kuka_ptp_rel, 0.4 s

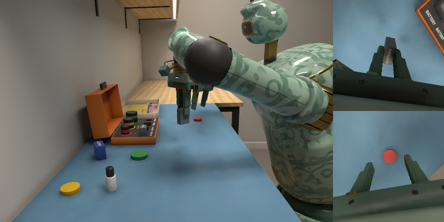R joints 150 45 -98 138 -108 110 -89, 438 -179 850, 17 -12 -98, -59 -81 0, 60. L joints 140 29 -87 111 -106 119 -98, 493 90 893, 1 2 -100, 62 -78 -1, 19. Torso joints 68. Base. Camera 467 864 1087, 10 -96 -24, -99 -10 -3

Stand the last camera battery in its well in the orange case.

L: PTP_REL {A1 -0.83, A2 -4.90, A3 -1.67, A4 -9.98, A5 -2.19, A6 0.53, A7 9.12}
L: GRIP(7.3)
